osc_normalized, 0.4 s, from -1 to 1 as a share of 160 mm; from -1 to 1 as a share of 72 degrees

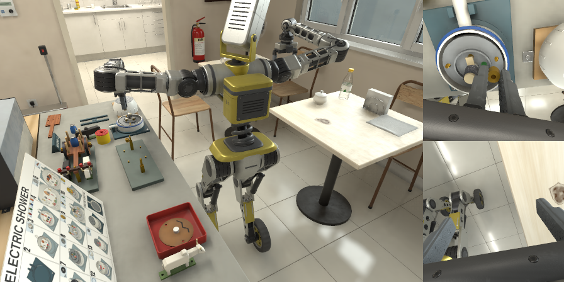R 288 -403 242, 0 0 -100, 0 -100 0, 110. L 347 471 112, -1 0 -100, 97 -25 0, 16. Base. Camera -966 480 697, 79 -29 -54, -34 -94 -1

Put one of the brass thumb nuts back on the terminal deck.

[0.000, 0.000, 0.000, 0.000, 0.000, 0.000, -1.00, 0.021, 0.006, -0.025, 0.001, 0.005, 0.008, 0.99, 0.000, 0.000, 0.000]
